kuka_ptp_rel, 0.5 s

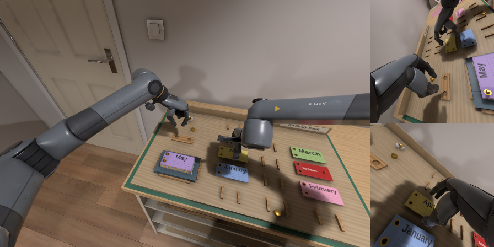R joints 96 74 -107 116 -124 56 -89, 524 -185 57, -1 0 -100, 98 -22 -1, 64, tips 17 6 123, 27 87 125, 6 87 124, -13 40 67. L joints 55 43 -43 97 83 -70 -21, 603 43 122, 0 0 -100, -28 96 0, 7, tips 17 -29 123, 25 -63 125, 6 -44 75, -13 -40 67. Torso joints 618. Base. Camera 134 3 558, 73 2 -68, 3 -100 0

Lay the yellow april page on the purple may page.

R: PTP_REL {A1 -2.10, A2 -2.23, A3 -0.21, A4 -1.83, A5 -2.20, A6 -0.85, A7 1.68}
R: GRIP(64.3)
L: PTP_REL {A1 0.02, A2 -0.04, A3 0.00, A4 -0.14, A5 0.04, A6 0.00, A7 -0.09}
L: GRIP(7.6)
